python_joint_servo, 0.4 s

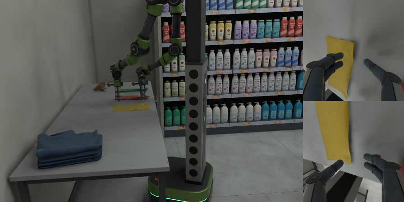R joints -3 -5 69 61 -96 59, 313 -53 854, -18 42 -89, 34 -82 -45, 48, tips 0 -33 146, 12 32 147, -12 32 147. L joints -29 24 43 10 -57 136, 495 22 853, -17 42 -89, 34 -83 -45, 49, tips 0 33 146, 12 -32 147, -12 -32 147. Torso joints 840. Base. Camera -424 1849 1452, 32 -90 -30, -95 -32 -4
right.servo_j([-0.058, -0.090, 1.209, 1.058, -1.674, 1.024])
right.gripper.move(0.048)
right.move_thumb(0.000, -0.033, 0.146)
right.move_index(0.012, 0.032, 0.147)
right.move_middle(-0.012, 0.032, 0.147)
left.servo_j([-0.500, 0.417, 0.751, 0.173, -0.994, 2.380])
left.gripper.move(0.049)
left.move_thumb(0.000, 0.033, 0.146)
left.move_index(0.012, -0.032, 0.147)
left.move_middle(-0.012, -0.032, 0.147)
torso.move(0.840)
base.move(0.000, 0.000, 0.000)

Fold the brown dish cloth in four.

right.servo_j([-0.177, -0.198, 1.523, 0.917, -1.602, 1.243])
right.gripper.move(0.049)
left.servo_j([-0.433, 0.238, 1.138, 0.342, -1.067, 2.276])
left.move_index(0.012, -0.033, 0.147)
left.move_middle(-0.012, -0.033, 0.147)
